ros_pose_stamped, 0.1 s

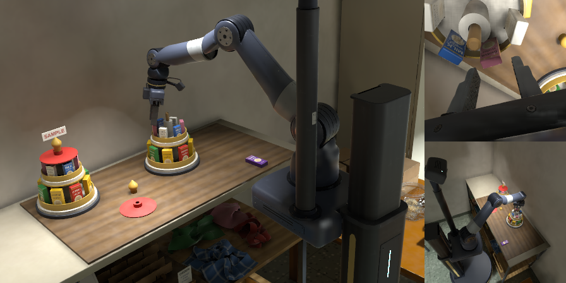R 635 228 195, 7 20 -98, -91 41 2, 44. Base. Camera -922 1008 890, 76 -50 -42, -57 -82 -6
pose: {position: {x: 0.6346, y: 0.2276, z: 0.1952}, orientation: {x: -0.541, y: 0.835, z: 0.065, w: 0.082}}
gripper: {position: 0.0441}
base: {forward: 0.0000, left: 0.0000, turn_left: 0.000}

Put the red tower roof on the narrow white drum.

pose: {position: {x: 0.6148, y: 0.2486, z: 0.2102}, orientation: {x: -0.488, y: 0.868, z: 0.061, w: 0.067}}
